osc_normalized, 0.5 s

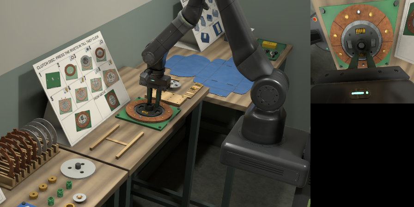R 496 -26 35, 0 0 -100, 100 -1 0, 23. Base. Camera -200 1625 939, 34 -82 -45, -91 -42 7

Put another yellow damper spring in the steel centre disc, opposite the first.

[0.009, 0.002, 0.001, 0.000, 0.000, 0.000, 0.34, 0.000, 0.000, 0.000]
